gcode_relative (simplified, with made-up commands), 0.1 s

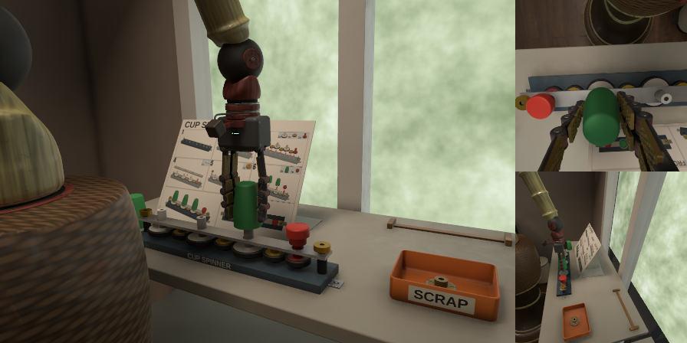R 341 -233 116, 0 0 -100, 22 97 0, 53. Camera -302 -488 338, 92 33 -21, 33 -94 -4

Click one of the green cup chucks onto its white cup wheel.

G91 G1 X0.1 Y0.1 Z-2.2 A0.0 B0.0 C0.0 S44.0
